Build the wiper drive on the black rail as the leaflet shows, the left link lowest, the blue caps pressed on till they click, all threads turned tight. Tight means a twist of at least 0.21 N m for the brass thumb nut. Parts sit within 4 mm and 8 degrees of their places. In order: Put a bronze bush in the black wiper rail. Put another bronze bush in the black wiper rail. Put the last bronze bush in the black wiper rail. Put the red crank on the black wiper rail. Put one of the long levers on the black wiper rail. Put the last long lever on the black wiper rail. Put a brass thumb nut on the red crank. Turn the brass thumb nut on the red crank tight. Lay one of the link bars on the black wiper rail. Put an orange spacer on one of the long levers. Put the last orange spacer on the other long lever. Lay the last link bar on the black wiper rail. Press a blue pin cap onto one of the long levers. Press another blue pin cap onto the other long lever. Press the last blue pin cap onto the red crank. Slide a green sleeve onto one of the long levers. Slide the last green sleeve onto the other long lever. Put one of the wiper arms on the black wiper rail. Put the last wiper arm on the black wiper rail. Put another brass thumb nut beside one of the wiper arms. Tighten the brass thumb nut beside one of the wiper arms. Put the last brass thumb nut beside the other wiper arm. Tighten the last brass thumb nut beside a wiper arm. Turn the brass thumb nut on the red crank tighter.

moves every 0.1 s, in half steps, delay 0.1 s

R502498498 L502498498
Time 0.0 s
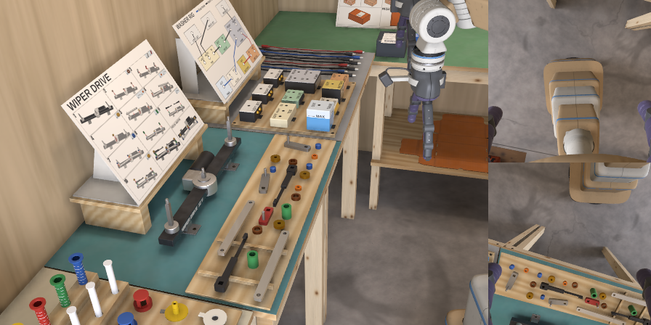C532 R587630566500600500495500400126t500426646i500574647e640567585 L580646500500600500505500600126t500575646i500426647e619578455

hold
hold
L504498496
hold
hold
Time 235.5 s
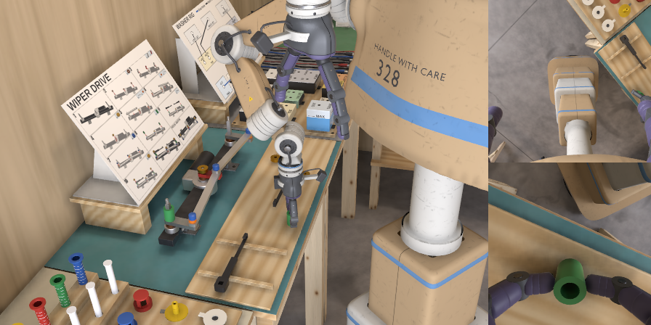C532 R516723534500600500505500400024t500480630i500520631e489619571 L519595436500600500446500584126t500575646i500426647e580525424

Rt500502498i500493497
Rt500506496i500489494
Rt500508496i500488494
Rt500510496i500487494
Rt500509497
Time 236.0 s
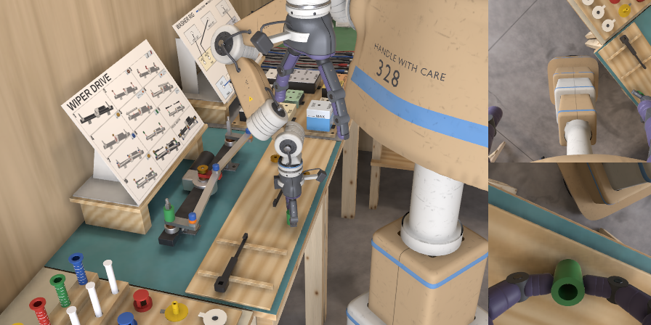C532 R516723534500600500505500400020t500480629i500517629e489619571 L519595436500600500446500584126t500575646i500426647e580525424

hold
hold
R502486500
R500470506
R491456524500500500500
R480448547
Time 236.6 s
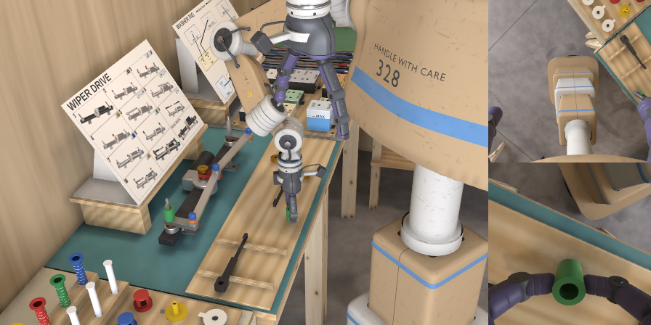C532 R516719535500600500505500400020t500481629i500517630e488618572 L519595436500600500446500584126t500575646i500426647e580525424

R467448577
R456448598500502500500
R453448606
R451448608500502500500
R451446610
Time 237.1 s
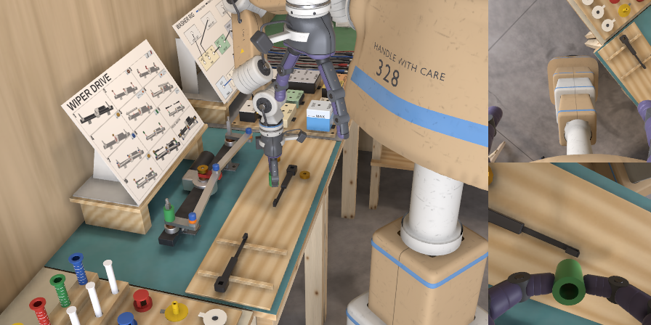C532 R505706558500600500504500400020t500481629i500517630e497599595 L519595437500600500446500584126t500575646i500426647e580525424

R451448606
R451448608502502500500
R451448610e568458537
R451448608500504500500
R451448606
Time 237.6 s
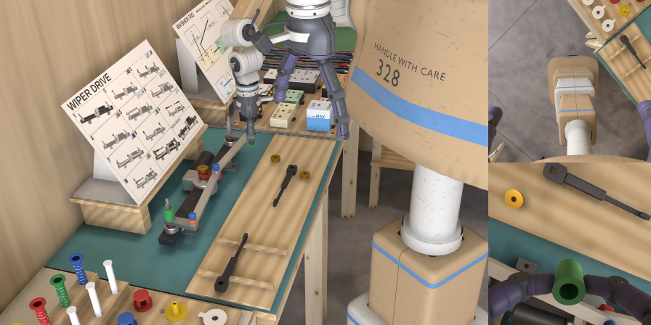C532 R492693587500600500503500400020t500481629i500517630e517581610 L519595436500600500446500584126t500575646i500426647e580525424

R451446610502502502500
R451450608502502502500
R458468594
R465486581
R474500555
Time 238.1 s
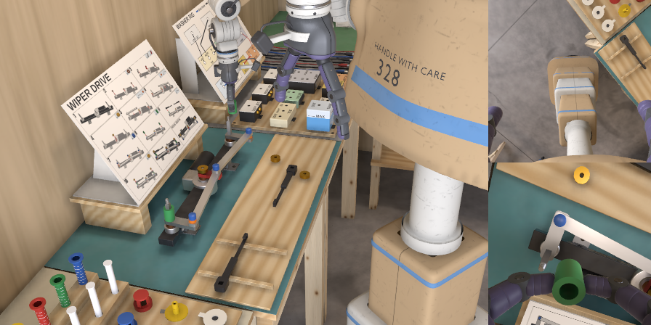C532 R479682614500600499501499400020t500481629i500517630e523576612 L519595436500600500446500584126t500575646i500426647e580525424

R487506533
R495506514
R502500504502502500500
hold
hold
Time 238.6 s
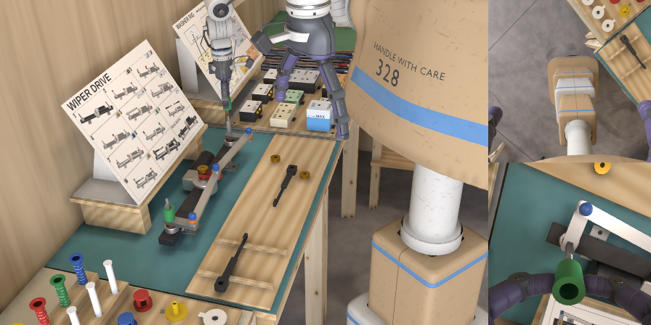C532 R476684621500600500500500400020t500481629i500517630e518578611 L519595436500600500446500584126t500575646i500426647e581525424

R504506498
R504514500
R504522500
R504526498
R504528498498500502500
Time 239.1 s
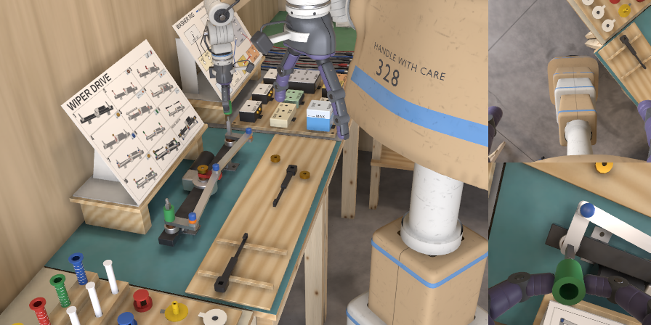C532 R476688621500600500500500400020t500481629i500517630e517580610 L519595436500600500446500584126t500575646i500426647e580525424

R504526500
R504532498
R502542498
R502548498
R504546500
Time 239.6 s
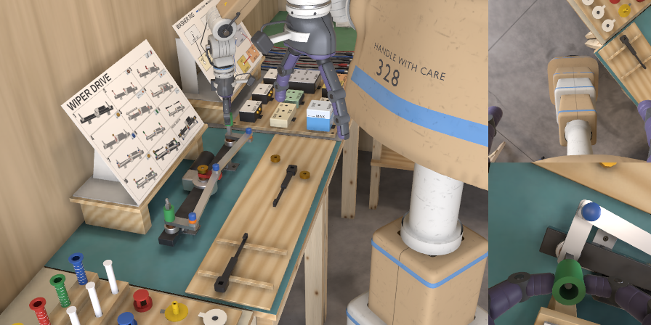C532 R476698621500600499500499400020t500481629i500517630e512584608 L519595436500600500446500584126t500575646i500426647e581525424

R504534500
R504520498
R504508498
hold
hold
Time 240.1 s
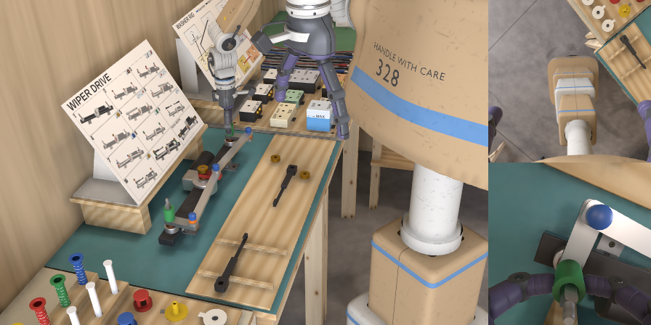C532 R476705621500600499500499400020t500481629i500517630e507589605 L519595436500600500446500584126t500575646i500426647e581525424

hold
Rt500506498i500489495
Rt500502499i500496498
Rt500499500i500501500
Rt500497500i500503500
Rt500495500i500505500
Rt500494501i500506500
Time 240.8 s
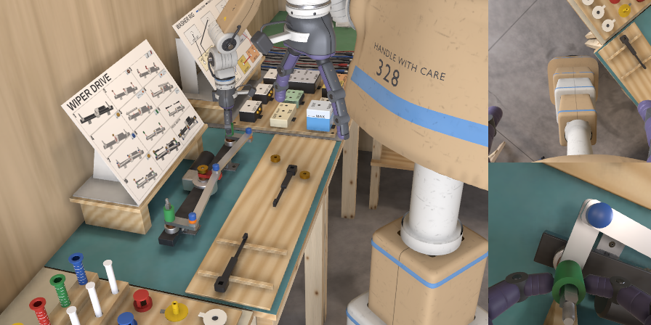C532 R476706621499600499500499400024t500479629i500519630e507589605 L519595436500600500446500584126t500575646i500426647e580525424

Rt500497500
hold
Rt500501500i500501500
hold
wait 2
R502484500
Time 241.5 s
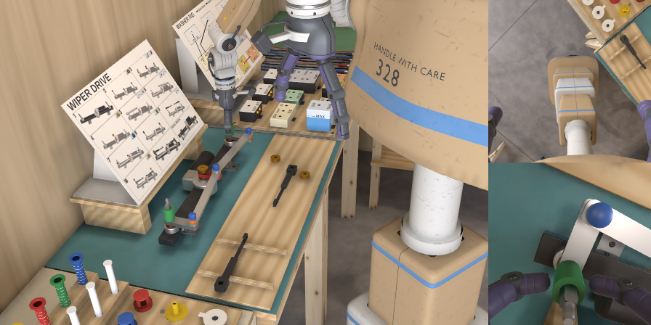C532 R476706621499600499500499400033t500475630i500524630e507589605 L519595436500600500446500584126t500575646i500426647e581525424

R504468498
R506444498500498500500
R510428494500494500500e541470524
R525436487500484500500
R543458476500470498500
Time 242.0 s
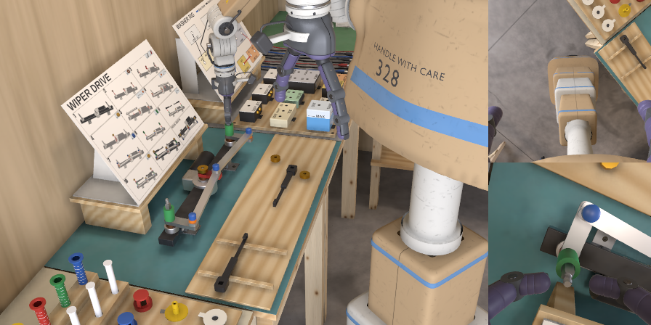C532 R477694620499600500503500400033t500475630i500524630e514583609 L519595436500600500446500584126t500575646i500426647e581525424

R562492465500454498500
R576518455500444498500t500499500
R582530449500438500500
R582532451500438500500
R584538452500438500500e502506502
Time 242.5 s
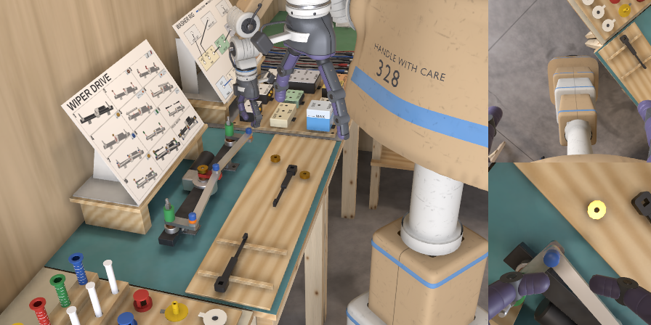C532 R494696610500600500549500413033t500475630i500524630e522577612 L519595436500600500446500584126t500575646i500426647e580525424

R580542453498440500500
R574552455498444500500
R572558459500446500500e441542475
R564558461500450500500e433554469
R557548466500460500500
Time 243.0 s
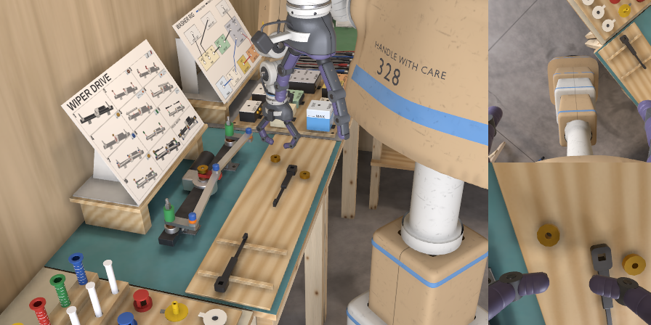C532 R514710598500600500586500449034t500474630i500525630e516583610 L519595436500600500446500584126t500575646i500426647e580525424

R541532476500472500500
R529518485500484500500
R514508495500492502500
hold
hold
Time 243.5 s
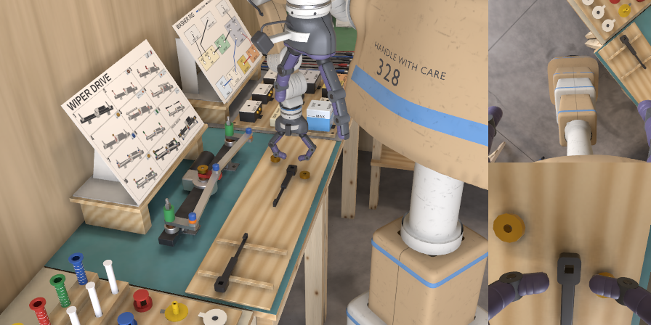C532 R521717594500600500594500466034t500474630i500525630e507593605 L519595436500600500446500584126t500575646i500426647e580525424

hold
hold
R502508498
R502520498
R502532498
R502538498e489542482
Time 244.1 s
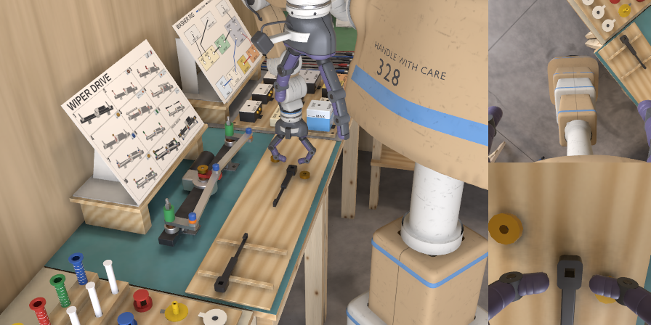C532 R521720593500600500594500466034t500474630i500525630e506595603 L519595436500600500446500584126t500575646i500426647e580525424

R504532500e497534488
R504518500
R502506498500500500500
hold
hold
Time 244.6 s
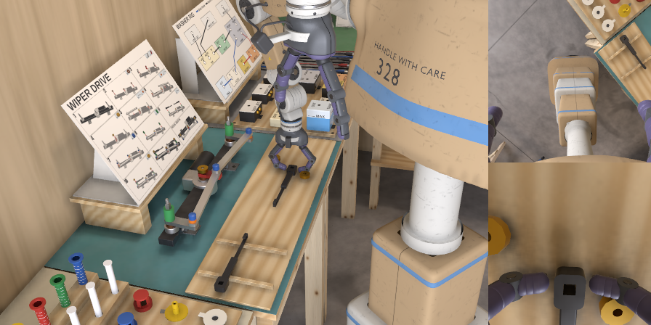C532 R521727593500600500594500466034t500474630i500525630e504603600 L519595436500600500446500584126t500575646i500426647e580524424

Rt500505500i500495500
R504498500
Rt500505500
Ri500495500
Rt500497500i500495500
Rt500501499i500495498
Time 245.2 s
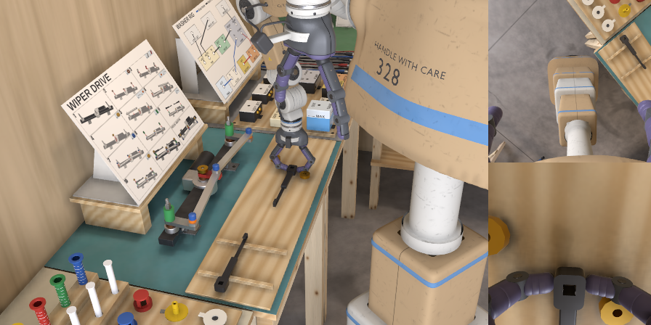C532 R521727593500600500594500466024t500479630i500520631e504603600 L519595436500600500446500584126t500575646i500426647e580524424

Rt500510495i500484491
Rt500518489i500476483
Rt500519489i500475482
Rt500520489i500472481
hold
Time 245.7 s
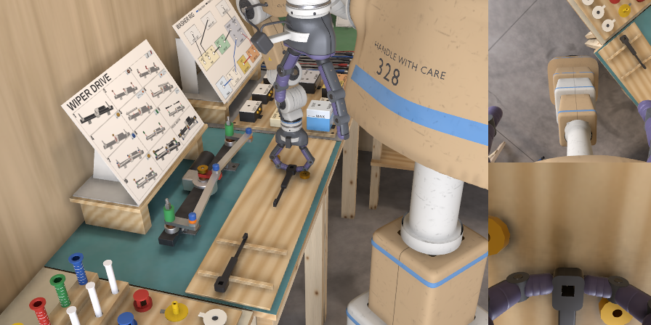C532 R521727593500600500594500466021t500480629i500517629e504603600 L519595436500600500446500584126t500575646i500426647e580524424

hold
Ri500471480
R502494500
R502486500
R500474500
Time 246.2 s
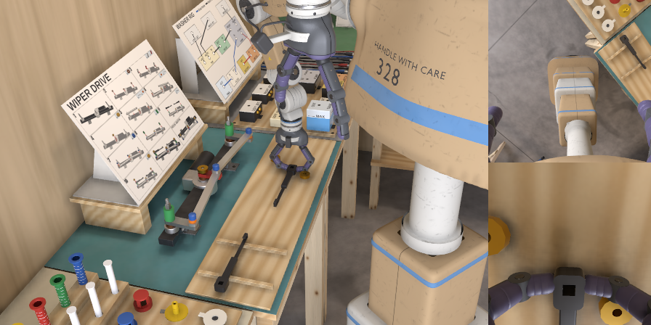C532 R521726594500600500594500466020t500481630i500518630e504603600 L519595436500600500446500584126t500575646i500426647e580524424

R492456506
R479440515
R455430528
R436424541e533418525 Le496504504
R428424547
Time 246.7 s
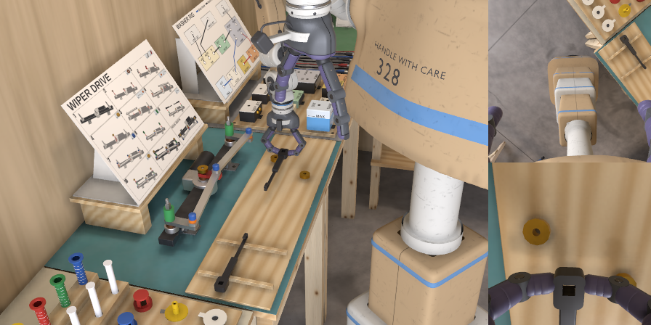C532 R513713598500600500594500466020t500481630i500518630e509589606 L519595436500600500446500584126t500575646i500426647e580524424

R424422549
R420426549
R422430551500498500500
R422434551
R424440549
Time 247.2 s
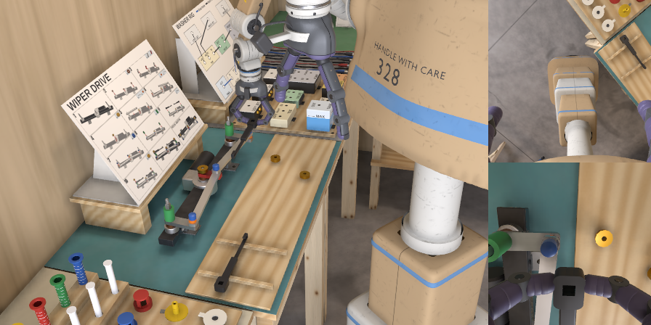C532 R493694611500600500595500467020t500481630i500518630e516573609 L519595436500600500446500584126t500575646i500426647e580525423

R430460543
R447486534
R463500522
R479506513
R494504506
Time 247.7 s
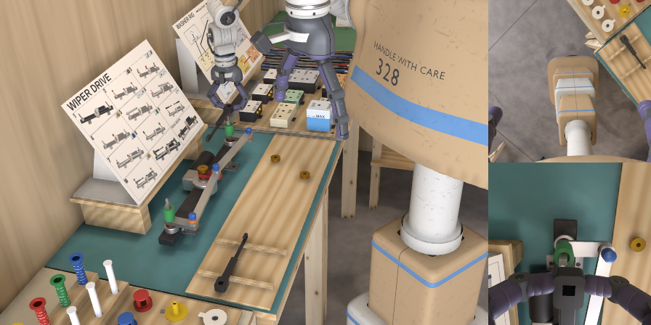C532 R477688621500600500594500467020t500481630i500518630e513575608 L519595436500600500446500584126t500575646i500426647e580525423

R500498502
hold
hold
R502502498496500502500
R502510500492500502500
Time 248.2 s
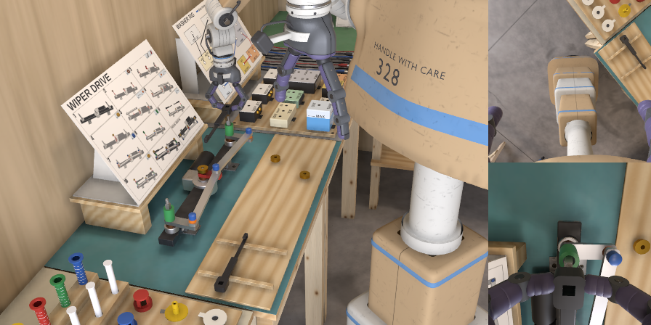C532 R476689622500600500595500467020t500481630i500518630e512576608 L519595436500600500446500584126t500575646i500426647e580525423

R504514500490500502500
R504516498490500504500
R504514500
R504512498
R504512498
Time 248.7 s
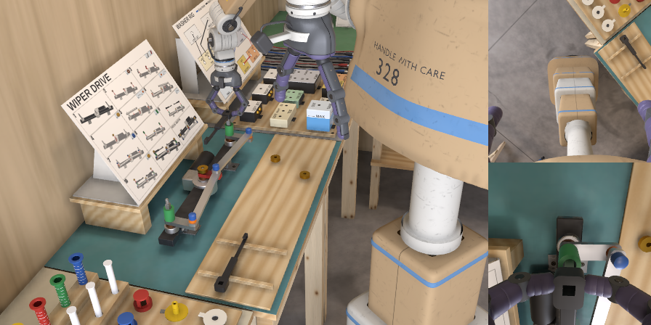C532 R476694622498600493595499467020t500481630i500518630e511579607 L519595436500600500446500584126t500575646i500426647e580525423

R502514498
R504516500
R504518500
R504516500
R504514498
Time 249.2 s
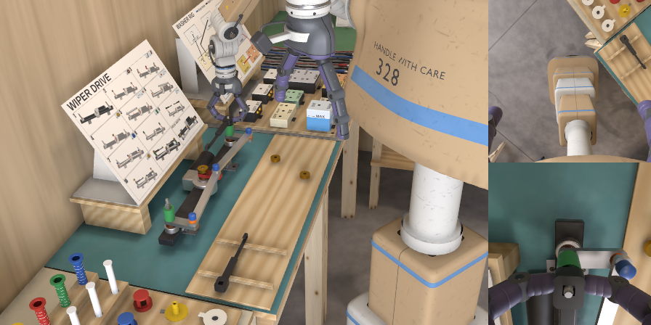C532 R476699622498600493595499467020t500481630i500518630e509583606 L519595436500600500446500584126t500575646i500426647e580525423

R504506498
hold
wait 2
Rt500510495i500483491
Rt500499500i500499500
Rt500498500i500502500
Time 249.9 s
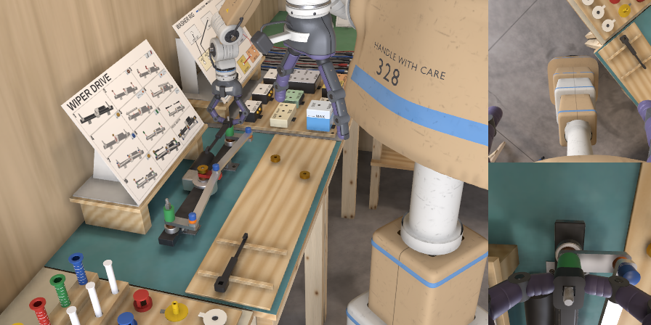C532 R476700622498600493595500467020t500481629i500518630e508585606 L519595436500600500446500584126t500575646i500426647e580525423

Rt500496500i500504500
Rt500495501i500506500
Rt500495501i500506500
Rt500498500i500503500
hold
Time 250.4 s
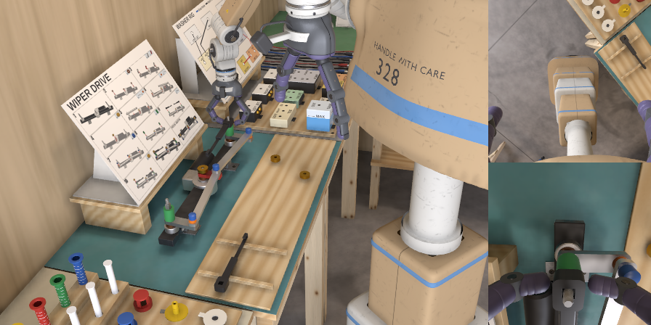C532 R476701622498600493595499467033t500474630i500524631e508585606 L519595436500600500446500584126t500575646i500426647e580525423

hold
Rt500501500
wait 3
R504484498
R504470496
R503456488
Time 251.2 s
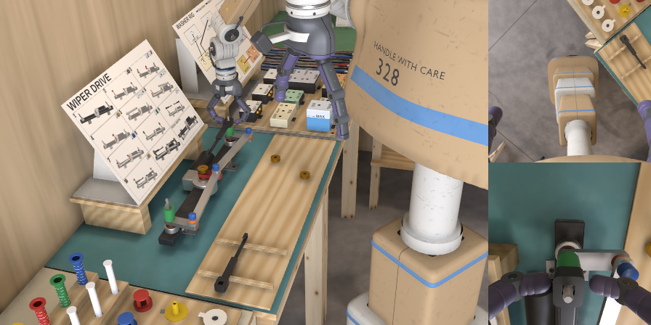C532 R476699621498600493595499467033t500475630i500525631e509584606 L519595436500600500446500584126t500575646i500426647e580525423

R501448472
R503462440
R502482408
R503498386502500498500
R501502378
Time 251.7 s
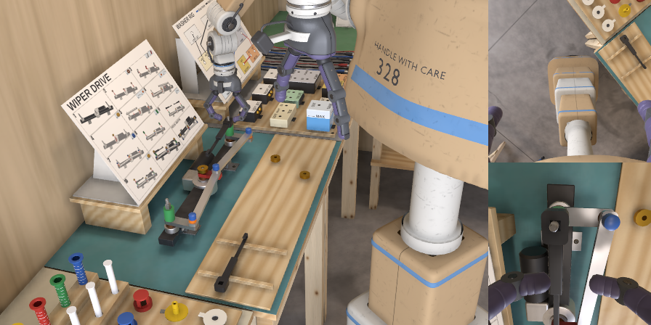C532 R476691607498600493594500467033t500475630i500525631e512576608 L519595436500600500446500584126t500575646i500426647e580525423

R501504376
R501506374
R501508376502500498500
R501508374
R503510378
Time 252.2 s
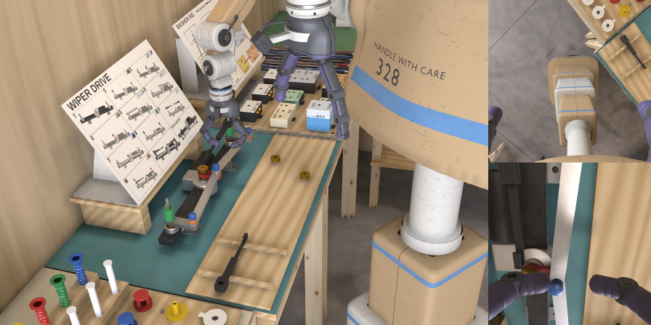C532 R475694573499600495594499467033t500475630i500525631e506584605 L519595436500600500446500584126t500575646i500426647e580525424

R503510378502500500500
R501512374e443570432
R501512376e441560419
R501510378502500500500e446558410
R503510374t500499500
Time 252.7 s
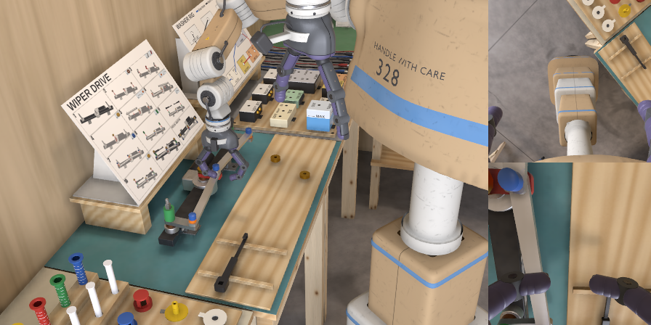C532 R475697541499600496594500467033t500475630i500525631e493601590 L519595436500600500446500584126t500575646i500426647e580525424

R503510372502500500500e453544386
R503512378e455520378
R503520382502500500500e467518376
R501530384502500500500
R503538388502500500500
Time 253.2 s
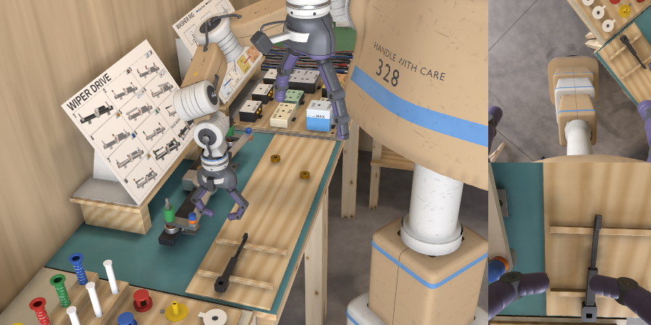C532 R474703508500600498594499467034t500475630i500525631e481611560 L519595436500600500446500584126t500575646i500426647e580525424

R503542390
R504542400502500502500
R504536416
R503526440
R502514464
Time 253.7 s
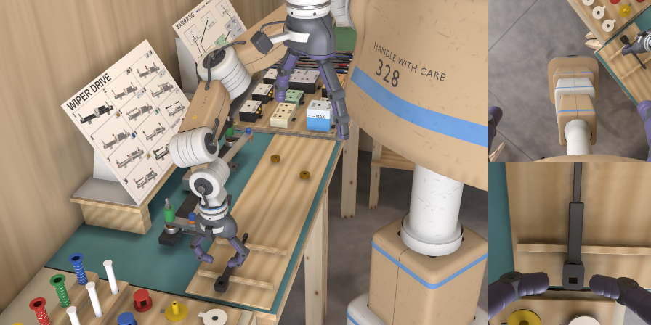C532 R474714482500600500594500467034t500475630i500525631e484618530 L519595436500600500446500584126t500575646i500426647e580525424

R503506486
hold
hold
hold
hold
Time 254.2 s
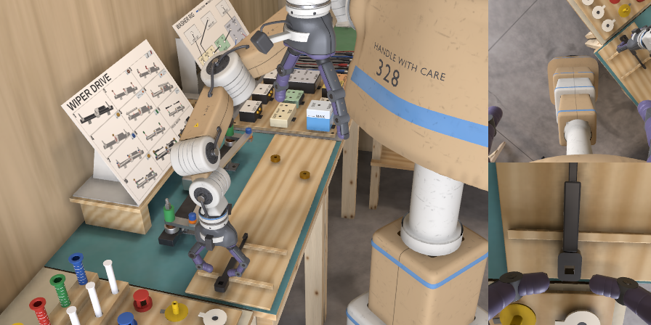C532 R473715479500600500594500467034t500475630i500525631e486619524 L519595436500600500446500584126t500575646i500426647e580525424

hold
R504496500
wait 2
R504506502
R504518502
R504530500
R504536498
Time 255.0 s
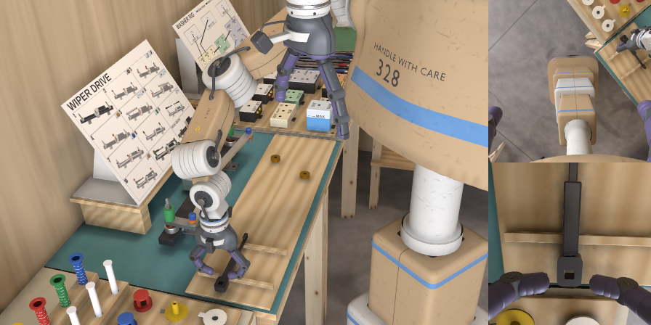C532 R473718480500600500594500467034t500475630i500525631e486620524 L519595436500600500446500584126t500575646i500426647e580525424

R504530500
R502518500
hold
R504500500500500500500
hold
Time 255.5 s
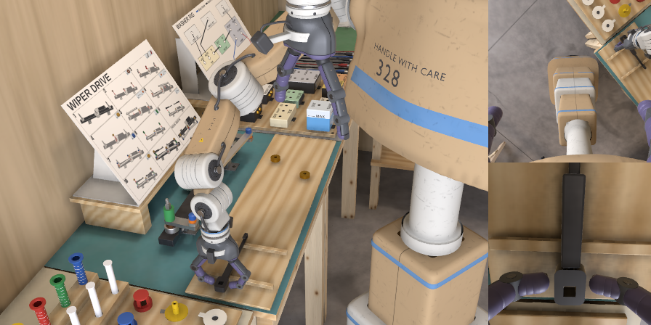C532 R473725479500600500594500467034t500475630i500525631e490623521 L519595436500600500446500584126t500575646i500426647e580525424

Rt500505500i500495500
hold
Ri500495500
Rt500503500i500495500
Ri500495500
Rt500504497i500489495
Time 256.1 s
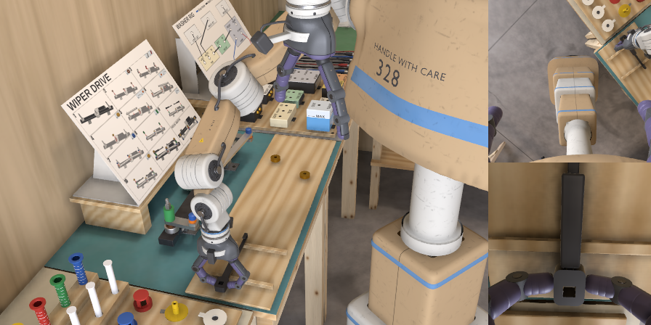C532 R474725479500600500594500467024t500479630i500520631e490623521 L519595436500600500446500584126t500575646i500426647e580525424

Rt500512492i500479486
Rt500518488i500472479
Rt500517489i500474481
Rt500519489i500471481
hold
Ri500471480
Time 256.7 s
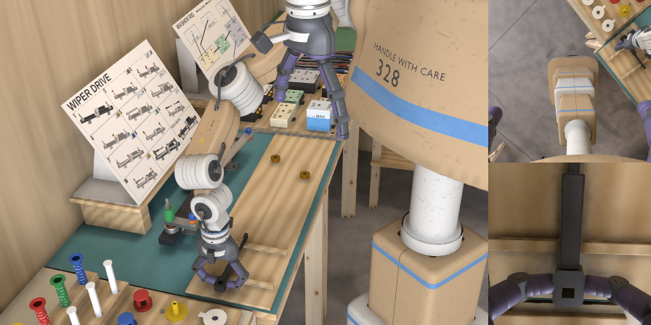C532 R474725479500600500594500467020t500481629i500517630e490623521 L519595436500600500446500584126t500575646i500426647e580525424

hold
R502494500
R502486500
R502474504
R495456514
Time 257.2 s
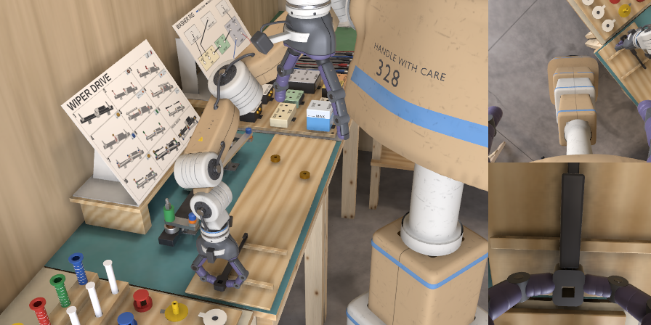C532 R473723479500600500594500467020t500481629i500517631e489623521 L519595436500600500446500584126t500575646i500426647e580525424

R485442527
R470430547
R457428564
R449424574
R449426574
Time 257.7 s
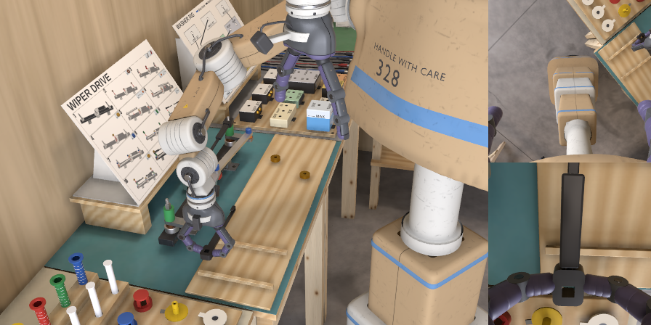C532 R466708491499600500594500467020t500481629i500517631e482615534 L519595436500600500446500584126t500575646i500426647e580525424

R447428578e475438559
R447432578e480434553
R445434580e486438549
R449444578e494452544
R453462570
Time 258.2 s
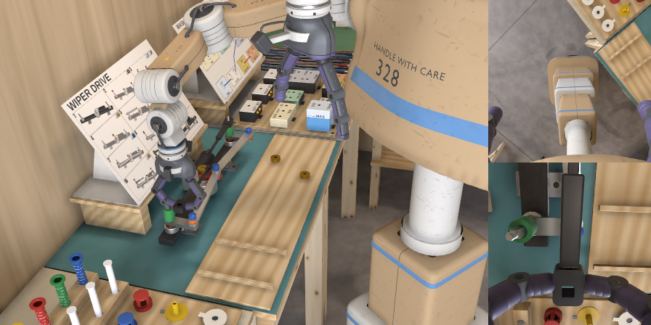C532 R451690512500600500594500467020t500481629i500517631e476600552 L519595436500600500446500584126t500575646i500426647e580524424

R464486556
R476500537
R487506521
R496504510
hold
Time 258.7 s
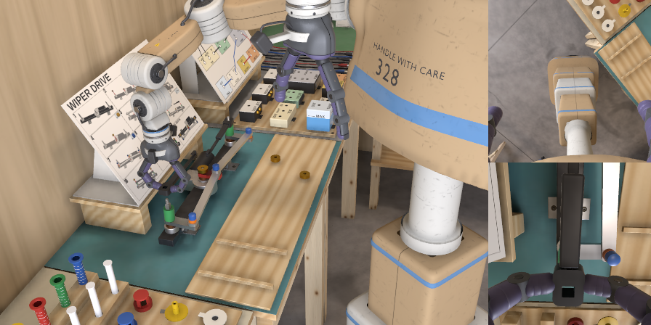C532 R443689523500600500594500467020t500481629i500517631e476597558 L519595436500600500446500584126t500575646i500426647e580524423

hold
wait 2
R504502500502498500500
R504510498504498498500
R504514498504500498500
R504514500504500498500
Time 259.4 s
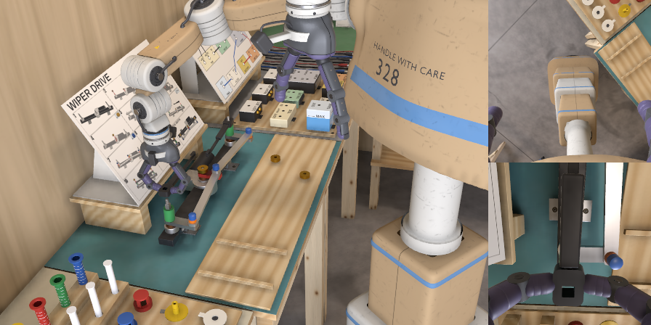C532 R442690523501600501595500468020t500481629i500517631e476598556 L519595436500600500446500584126t500575646i500426647e580524424

R506512500
R506512500
R504512498
R504514498
R504516500
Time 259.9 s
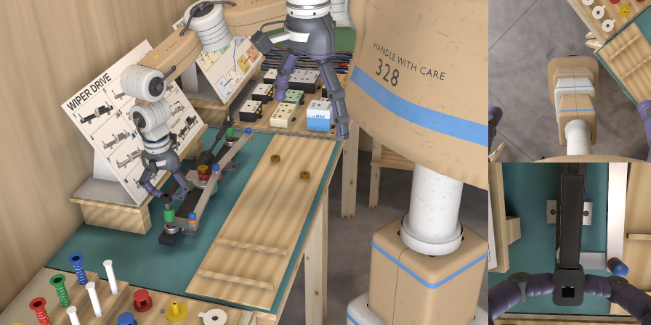C532 R443695523502600503595499468020t500481629i500517631e476600553 L519595436500600500446500584126t500575646i500426647e580524424

R504518500
R504516500
R504512500
hold
hold
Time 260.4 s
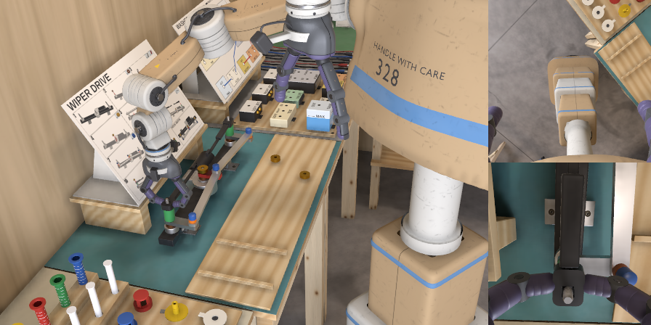C532 R442700523502600503595499468020t500481629i500517630e477603551 L519595436500600500446500584126t500575646i500426647e580524424

hold
hold
Rt500510495i500483491
R506498500t500500501i500499500
Rt500498500i500502500
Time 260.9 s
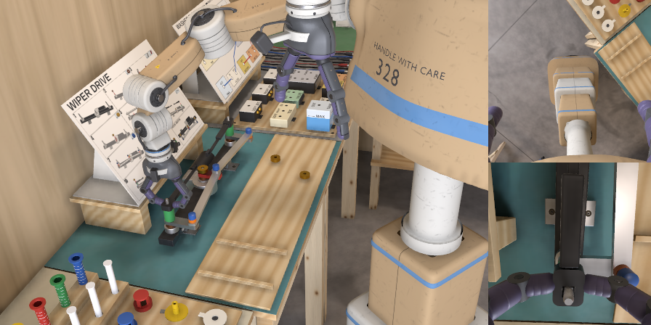C532 R442700523502600503595499468020t500480629i500517631e477603551 L519595436500600500446500584126t500575646i500426647e580524424

Rt500496500i500504500
Rt500494500i500507500
Rt500494501
Rt500499500i500504500
Ri500501500
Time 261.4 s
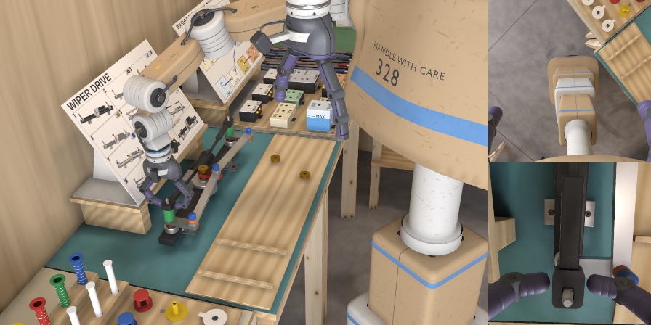C532 R443701523502600503595499468033t500474630i500524631e477603551 L519595436500600500446500584126t500575646i500426647e580524424

hold
hold
hold
R504484500
R506472502
R512462509500498500500
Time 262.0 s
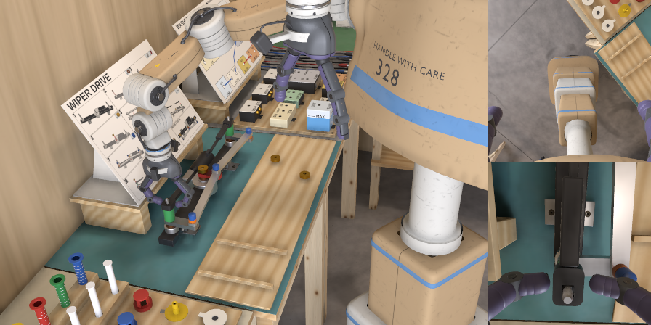C532 R443699523502600503595499468033t500475630i500525631e477603552 L519595436500600500446500584126t500575646i500426647e580524424

R521458521500494500500
R540470546498486500500
R559486573498480498500
R568496587498476498500
R574498593500472498500
